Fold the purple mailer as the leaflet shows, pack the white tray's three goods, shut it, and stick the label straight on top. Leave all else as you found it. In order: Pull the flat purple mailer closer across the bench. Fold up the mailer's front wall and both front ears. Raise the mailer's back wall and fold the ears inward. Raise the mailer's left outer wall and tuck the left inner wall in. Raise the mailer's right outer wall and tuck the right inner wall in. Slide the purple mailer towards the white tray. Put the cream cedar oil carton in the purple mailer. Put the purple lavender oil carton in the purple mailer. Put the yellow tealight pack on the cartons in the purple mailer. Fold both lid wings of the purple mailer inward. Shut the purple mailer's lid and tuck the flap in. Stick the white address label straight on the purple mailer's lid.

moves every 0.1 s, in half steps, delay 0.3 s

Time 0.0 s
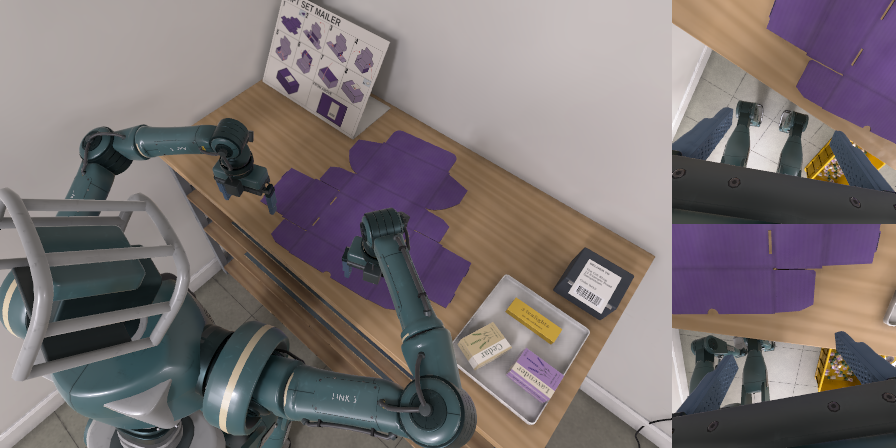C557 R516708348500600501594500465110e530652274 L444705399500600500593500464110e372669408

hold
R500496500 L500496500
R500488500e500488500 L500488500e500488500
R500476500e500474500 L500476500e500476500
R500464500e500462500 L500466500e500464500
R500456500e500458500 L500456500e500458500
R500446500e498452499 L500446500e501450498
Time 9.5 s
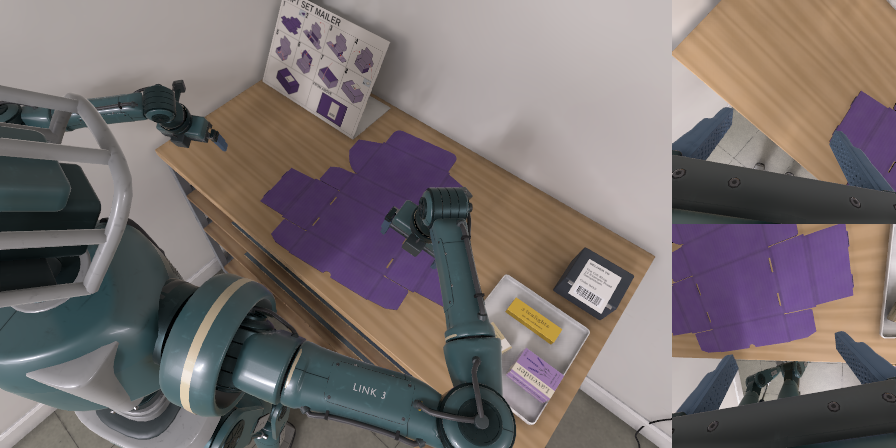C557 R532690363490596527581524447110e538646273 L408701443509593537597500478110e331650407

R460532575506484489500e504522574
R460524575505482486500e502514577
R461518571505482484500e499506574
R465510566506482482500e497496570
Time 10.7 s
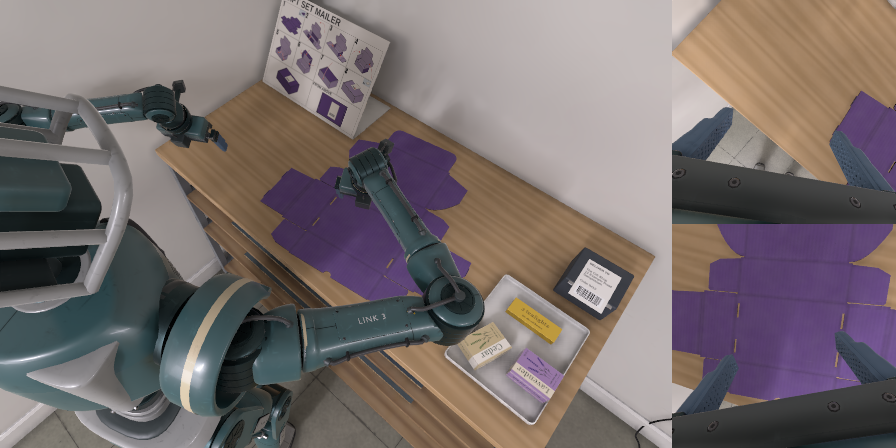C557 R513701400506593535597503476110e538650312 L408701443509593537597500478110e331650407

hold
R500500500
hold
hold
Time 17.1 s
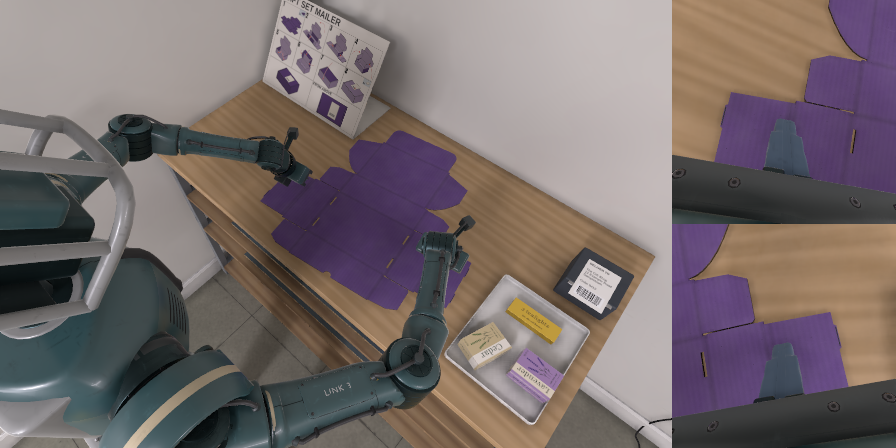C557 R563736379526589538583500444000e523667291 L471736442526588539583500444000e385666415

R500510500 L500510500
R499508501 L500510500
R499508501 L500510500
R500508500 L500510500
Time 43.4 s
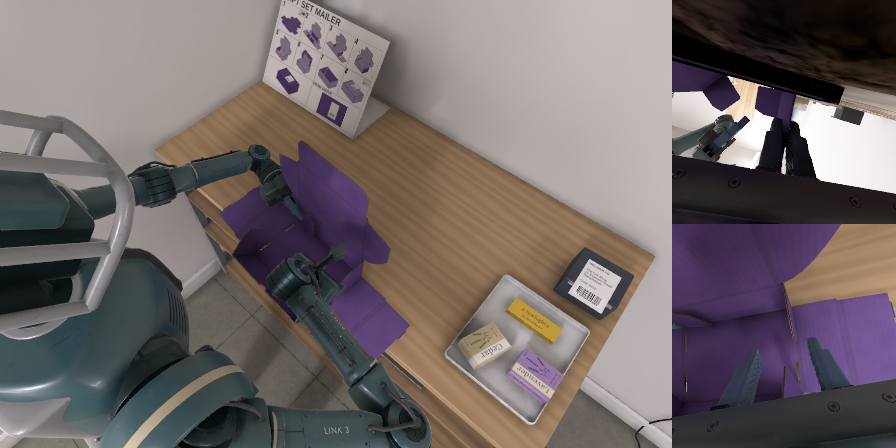C557 R494713353537584541573502431061e520682273 L474733408562523425576505565006e392689400

R485520487500506500500
R472540472500512500500
R473558473
R484566485500504500500
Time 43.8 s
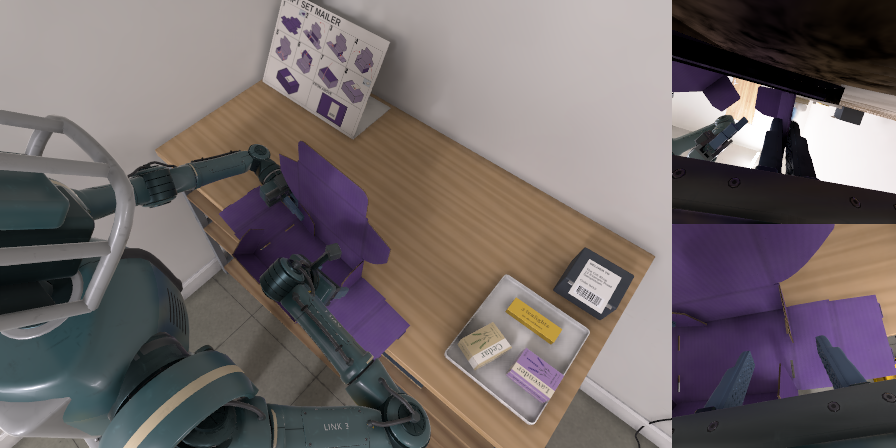C557 R492716351539584539570500429070e519683274 L474733408562523425576505565006e392689400

R493572493e488518484
R497568497e489512488
R508552506
R518534516
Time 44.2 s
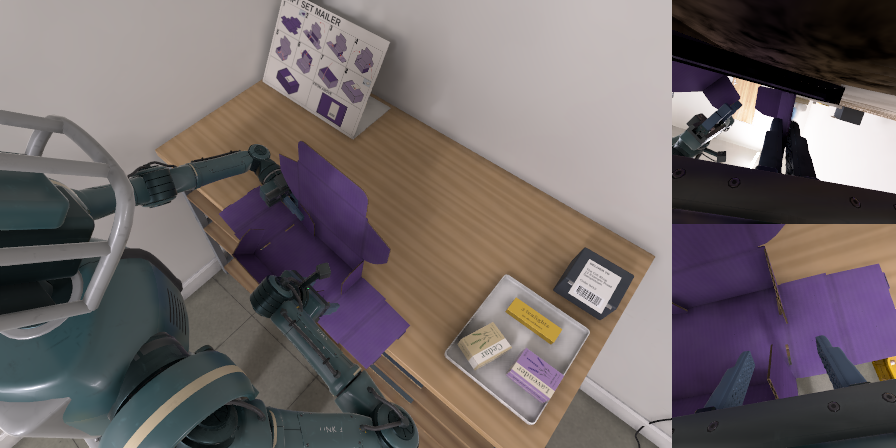C557 R489730348540584537568500427070e515689271 L474733408562523425576505565006e392689400

R527518524
R531508528
R533510527
R531516526
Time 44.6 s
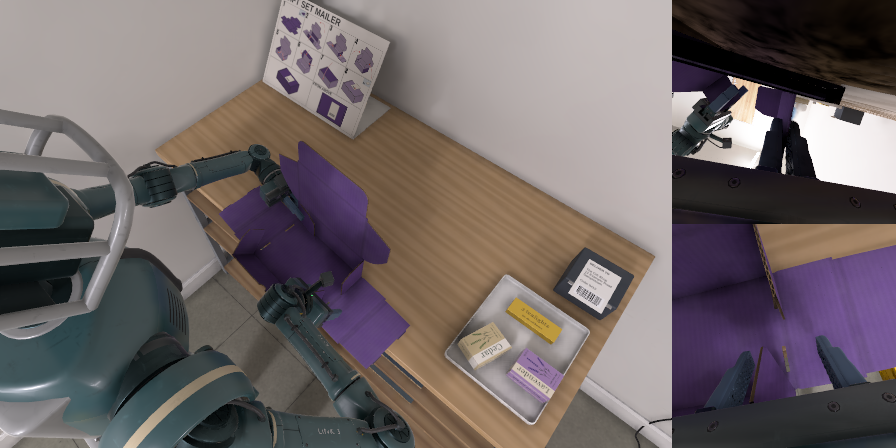C557 R493735352540584538568501427070e514689270 L474732408562523425576505565006e392689400

R530520524
R526522522499500499460
R518518514500500497460
R506514503500500497460
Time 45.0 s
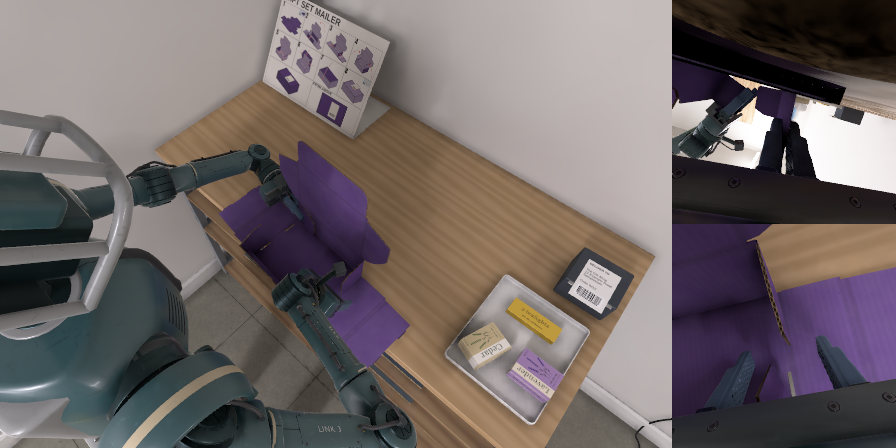C557 R498736357539584537568501427070e515688272 L474732408562523425576505565006e392689400

R502512496500500497460
R500510497500500497460
R502510496500500497460
hold
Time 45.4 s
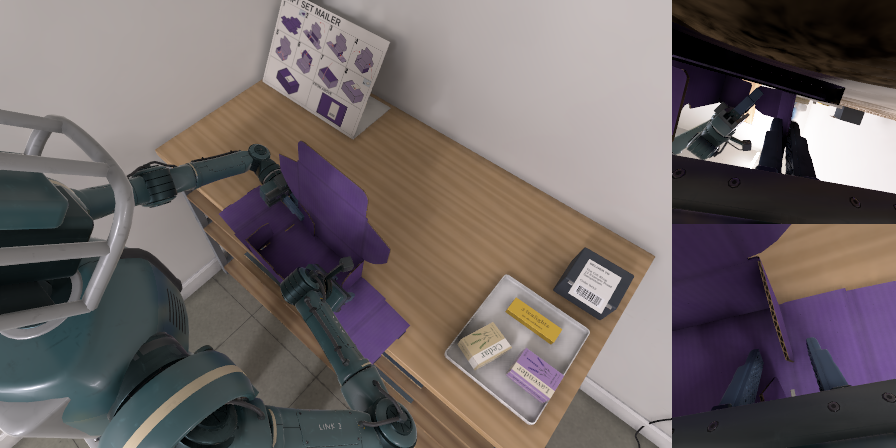C557 R500737359539585537568501427037e515688273 L474732408562523425576505565006e392689400

hold
R496512498502502496500
hold
hold
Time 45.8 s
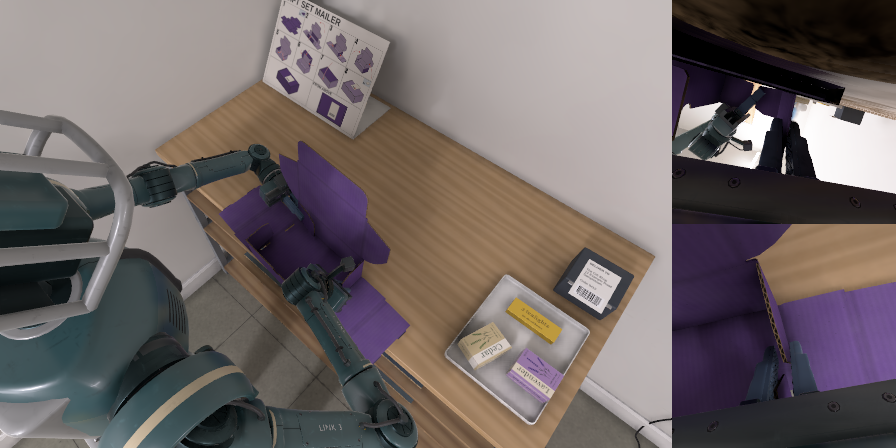C557 R501737359538585537568501427003e516688273 L474732408562523425576505565006e392689400

hold
hold
hold
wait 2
L500506500501500501520
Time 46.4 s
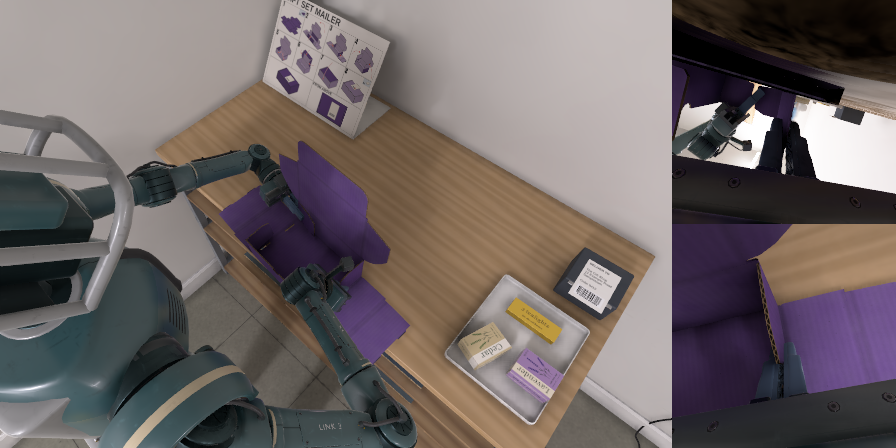C557 R500737359539584537568500426003e515688273 L474732408562523425576505565006e392689400

L503500500
L504492504504502502500
R497514497 L495486510507502505500
L482486516510502508500e466488522
L467484530512502510500
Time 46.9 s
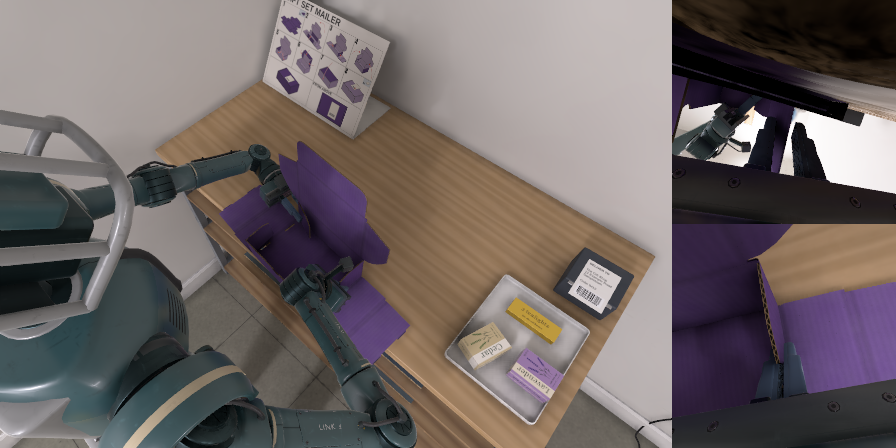C557 R500737359540584537568500426003e515688273 L474732408561525425576505564026e392689400

L460480539515502513500
L458478546518500514500
L458480543519500512534
L463486525530496503500
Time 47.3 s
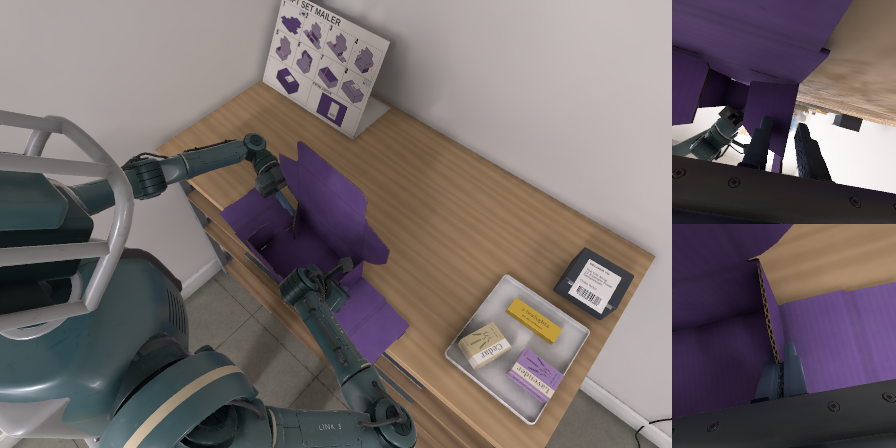C557 R500737359540584537567500426003e515688273 L467728414558538427577505564026e384685405

L469492501540492491500
L471494489545490484500
L471492486549492482500
L468488483562492479500e388472493
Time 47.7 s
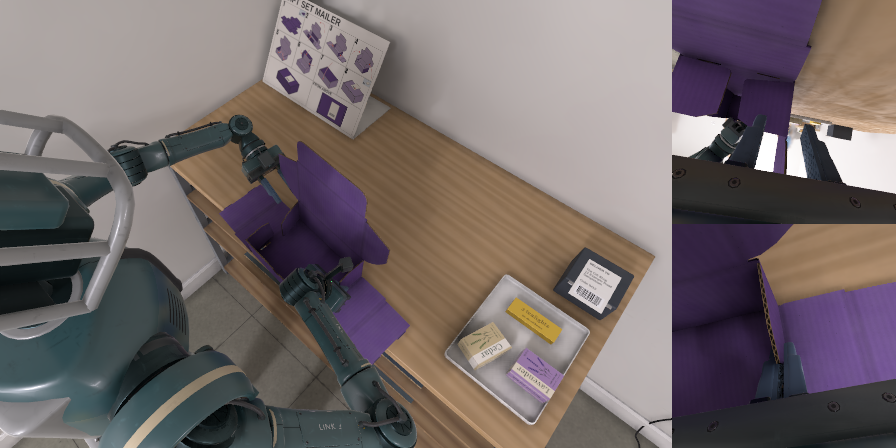C557 R500737359540584537568500426003e515688273 L459725418561553441574489566053e368683409

L466484480573496477500
L473480476577510484500
L487480477580526495500
L501484480580540508500
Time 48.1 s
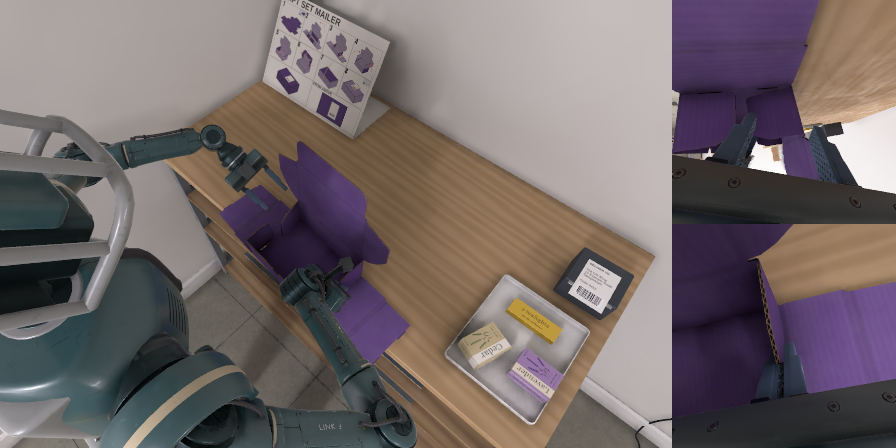C557 R500737359540584537568500426003e515688273 L452723414571564472567450554060e345678407

L506486483580546516500
L511488485578550521500
L513488488574550525500
L522494488559556533500
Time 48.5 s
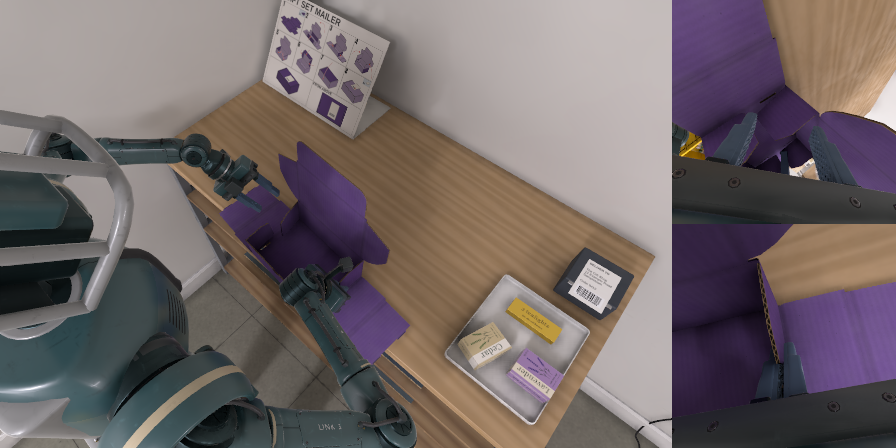C557 R500737359540584537568500426003e515688273 L452719410561579494579438498060e343672409

L529500487545558543500
L535504487534562553500
L536510489527558556500
L523540495515536538500
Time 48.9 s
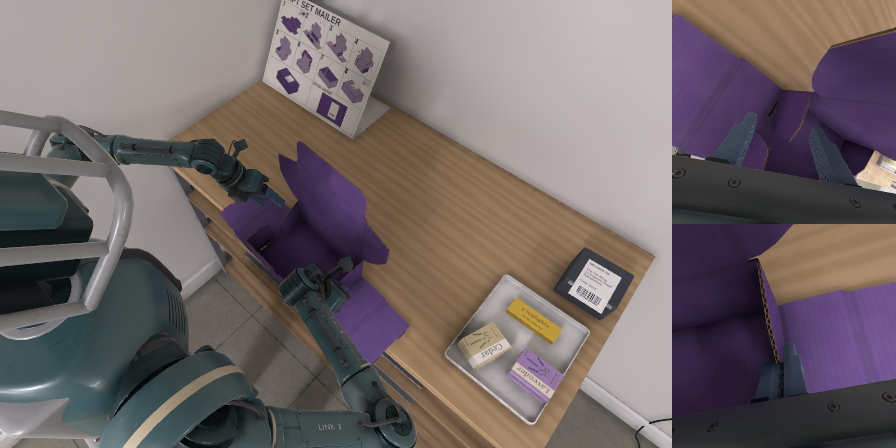C557 R500737359540584537568500426003e515688273 L456718407543590506579465450060e358672414

L504566504506514516500
L478558526
L464526541e459494505
L472506531499498499500
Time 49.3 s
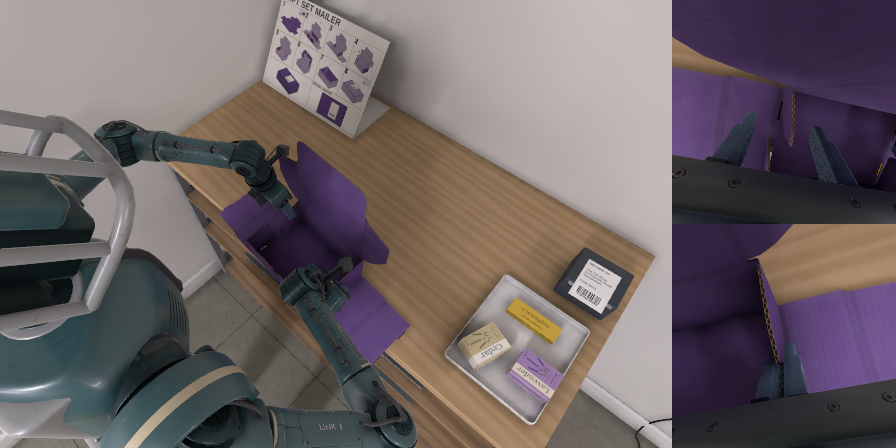C557 R500737359540584537568500426003e515688273 L460727407520598510567494426060e376672414

L488494511
L496464496
L486436488501500499500
L455452484506498489500
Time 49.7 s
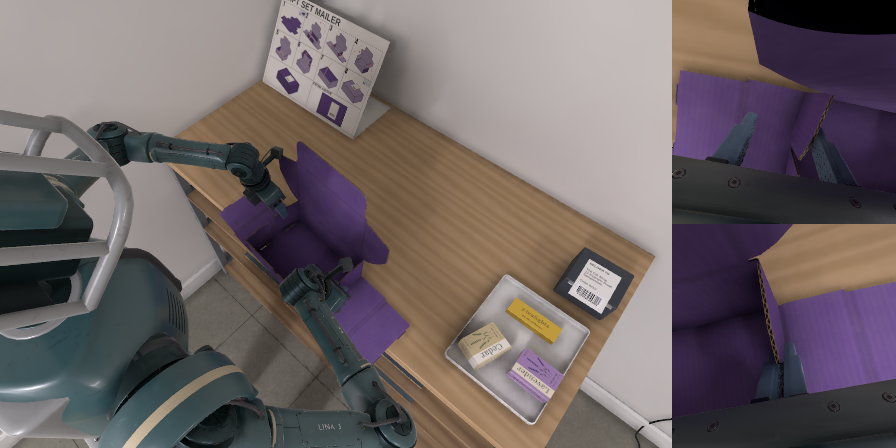C557 R500737359540584537568500426003e515688273 L455728412520598509568493427060e370671415

L423486481511496479500
L405506479512496475500
L403510477514498474500
L410522479517498474500
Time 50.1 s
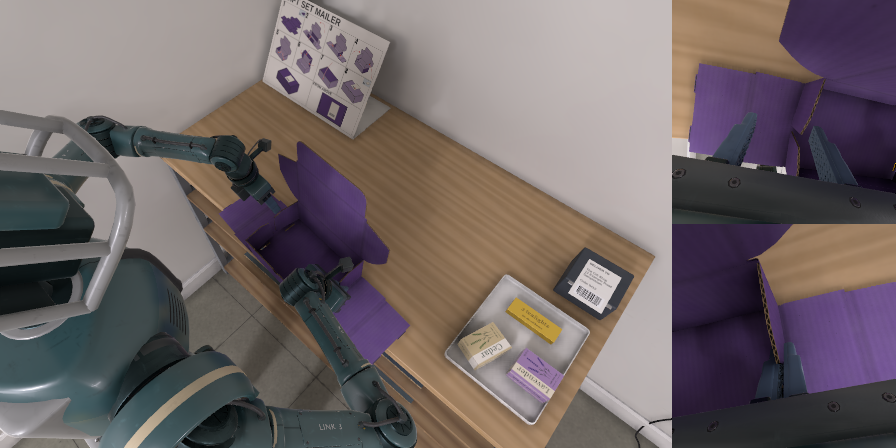C557 R500737359540584537568500426003e515688273 L444720408529594515568490427060e358668415

L422538482520496471500
L440552487521494473500
L452562489522494474500
L461568492524496473500
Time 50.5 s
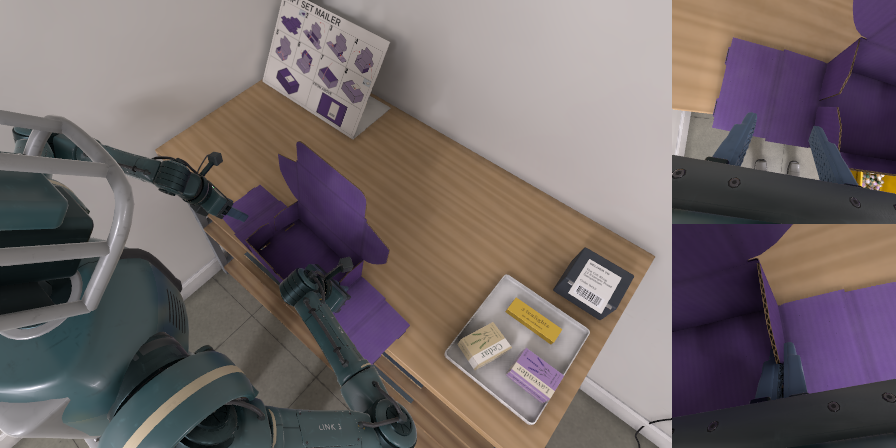C557 R500737359540584537568501426003e515688273 L428724404545586526567487427060e332663408

L459570494525496474500
L465562491522496477500
L480536493513498485500
hold
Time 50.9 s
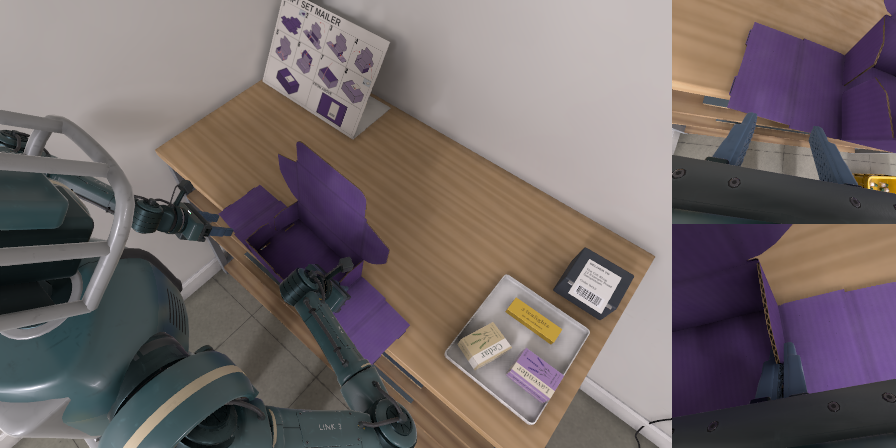C557 R500737359540584537568501426003e515688273 L417739401560568542567486427060e323665401

hold
hold
hold
L501530507500500500510
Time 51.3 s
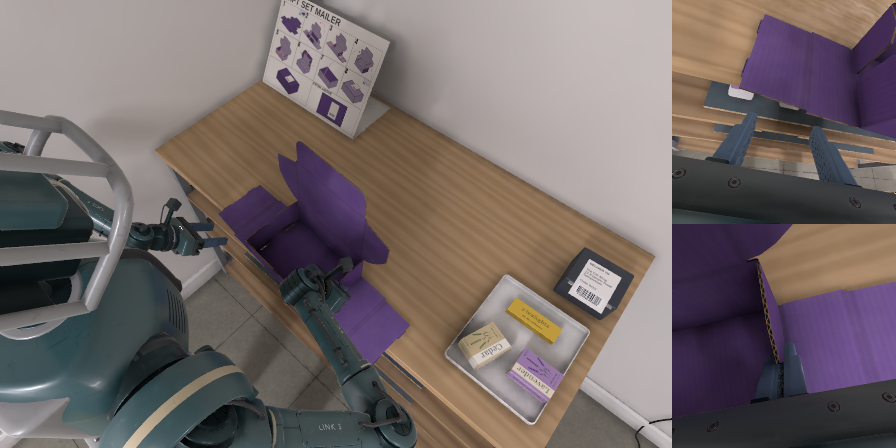C557 R500737359540584537568500426003e515688273 L415742401563564545567486427060e321668398

L506558516
L520552528
L532522535500500500505
L528494537499500501500
L514474533494500503500
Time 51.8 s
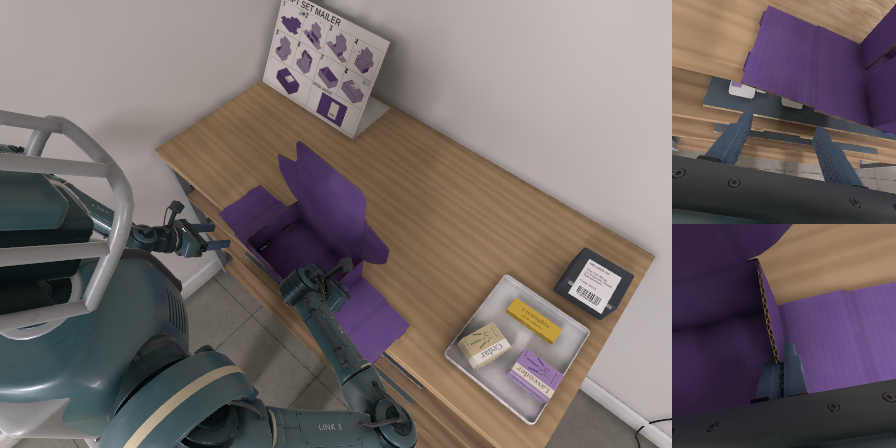C557 R500737359540584537568500426003e515688273 L416749403563564545567486427070e324673398

L500458524487502504500
L495446518483502502500
L495440513479504500500
L501440510476504500500
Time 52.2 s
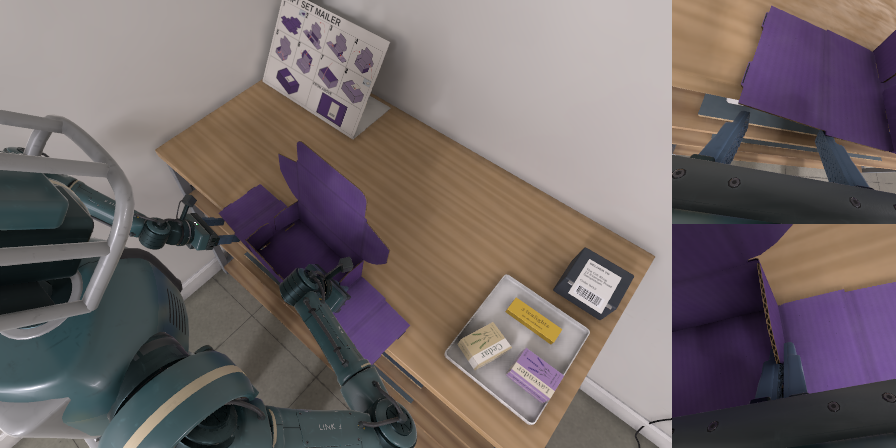C557 R500737359540584537567500426003e515688273 L421747410562565543567484427075e325669400

L510442508474504502500
L518442502473506500500
L524442497469508499500
L527446489468508497500
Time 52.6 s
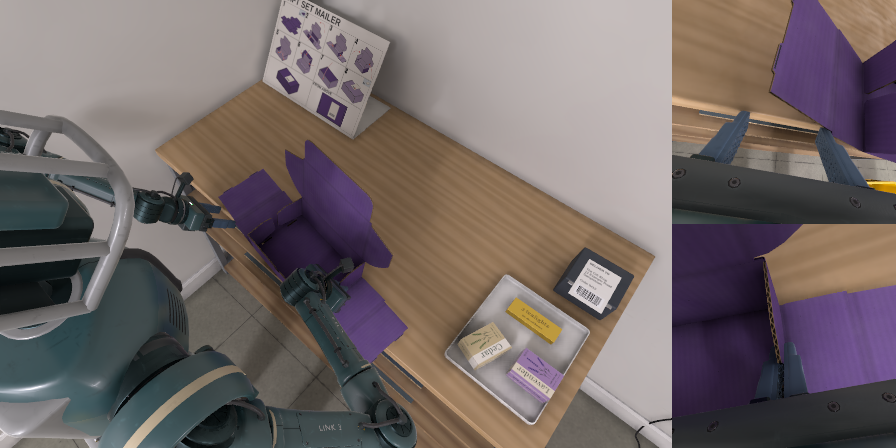C557 R500737359539584538567502426004e515688272 L420735412562572531565474429075e322657402

L532448479466510498500
L535452468466512498500
L540458461465514497500
L543468455463514495507
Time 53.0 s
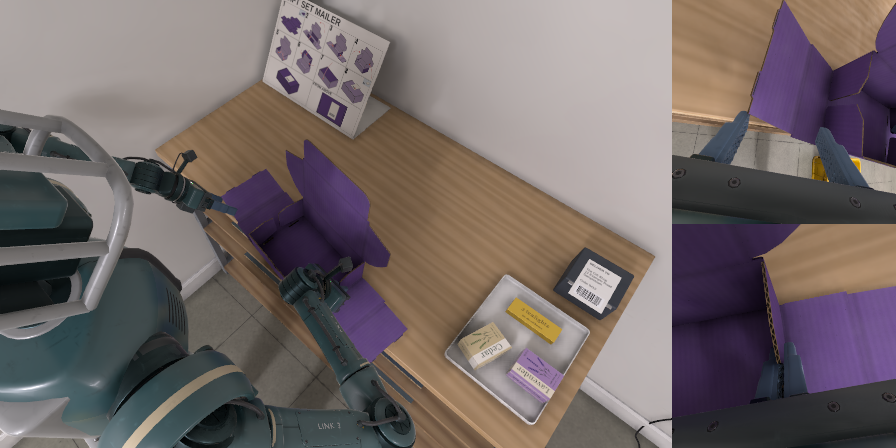C557 R500737359541584536566500425003e515689273 L425723411564576512562459433075e322652404

L546480455465514497500
L544490457469514499500
L543502461473516500500
L541514465476516500479
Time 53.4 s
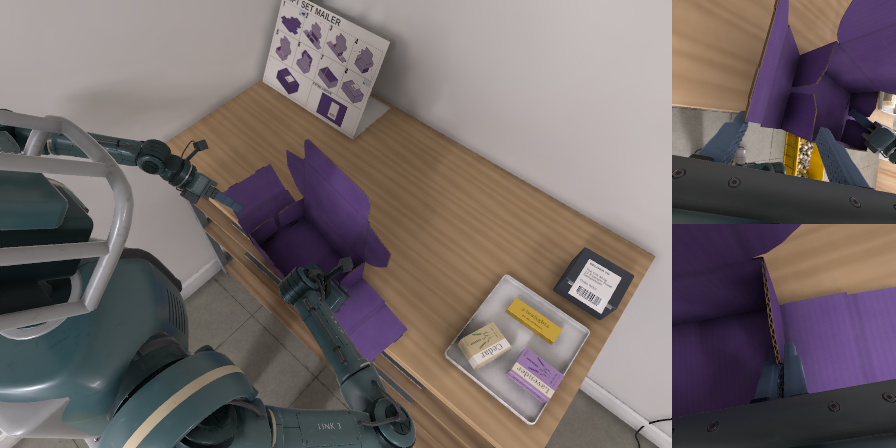C557 R500737359540584537567501426003e515688273 L434715402565574484554440441083e326654407

L540522469480514502500
L538528471483512502500
L535528471483514502500
L535540471484516506489
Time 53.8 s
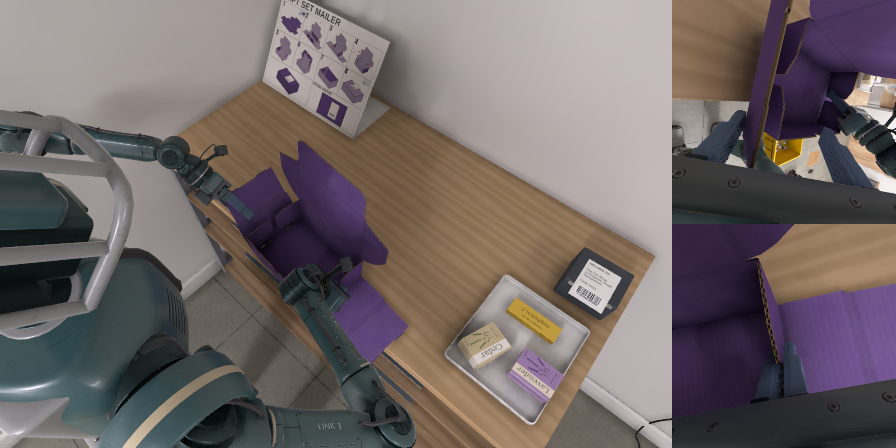C557 R500737359540584537567500426003e515688273 L441716395562570466549431447077e336661410

L531556477500516527500e577524519
L521548484519516548491e599500529
L509542492531516561500
L504550496530512562500
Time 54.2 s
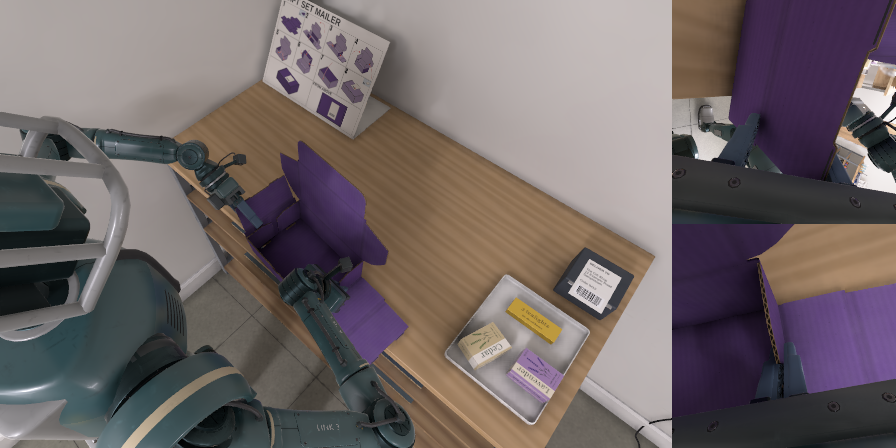C557 R500737359540584536567500426003e515688273 L448721389552571452548430447050e347666413

L501548501515506543500
L501546504500500524494
hold
hold
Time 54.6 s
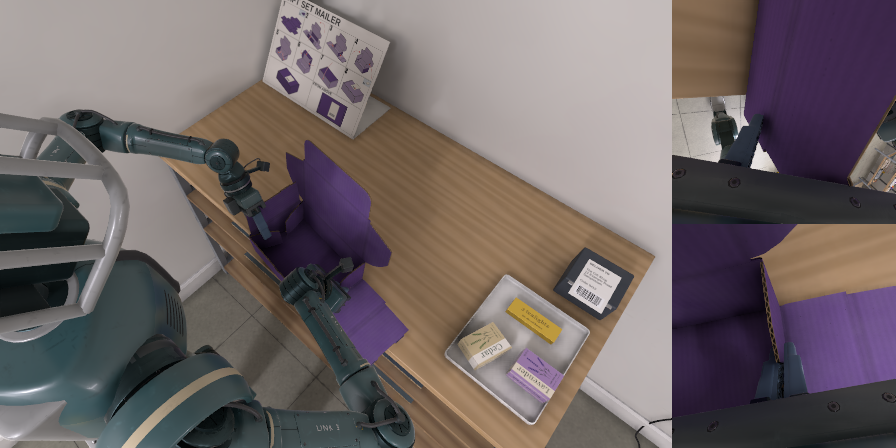C557 R501737358541584535566500425003e515689274 L449723388520593469561463430046e365663418

L498514507493500507500
L495488510494500503500
L486468505497498494500
L472462499505496487500
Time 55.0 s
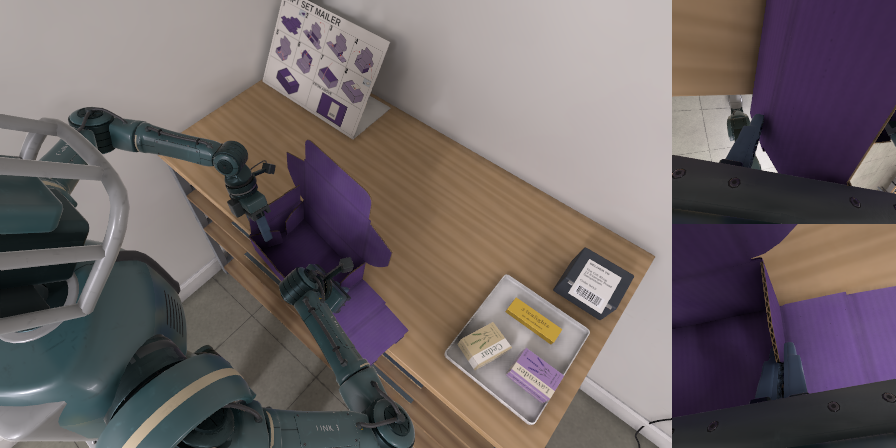C557 R501737358541584535566500425003e515689273 L449723388519593469561464429045e366662418

L457470491509494481500
L466486490506494486500
hold
hold
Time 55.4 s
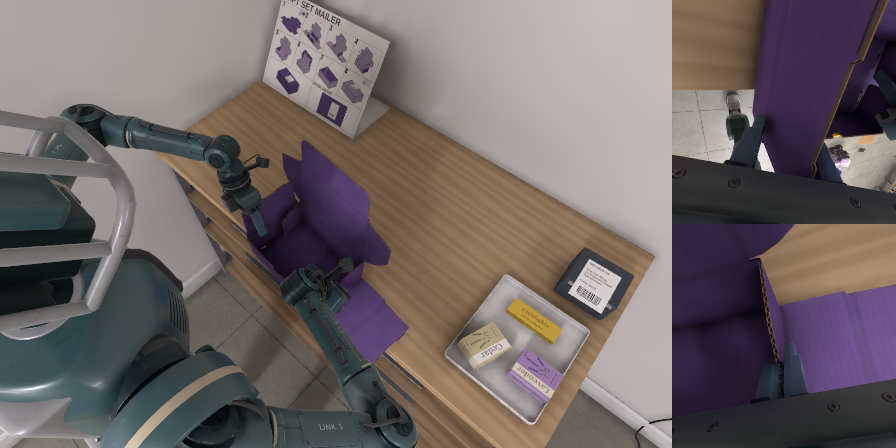C557 R500737358540584537568501427003e515688273 L445717389526592471560461430040e356659418

hold
R501500501500500500500 L500500500500500500500
hold
hold
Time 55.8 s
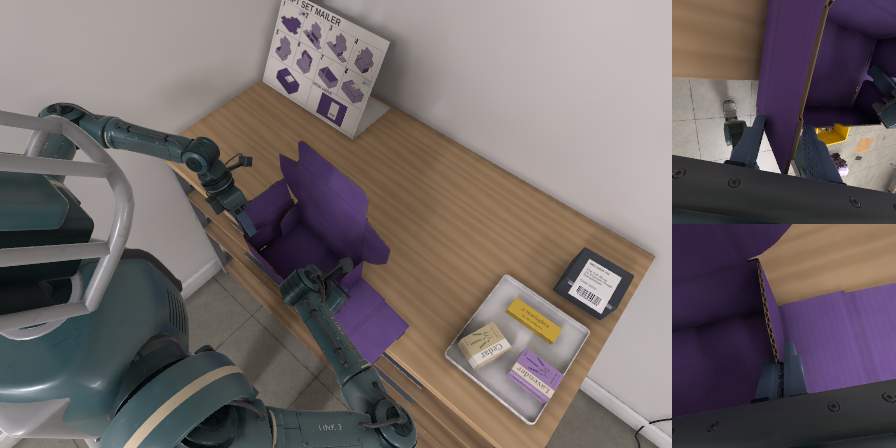C557 R500737358540584537568500427003e515688273 L442716387530592474559460430040e352659417

hold
hold
L486500497503498494500
L469500493505494487535
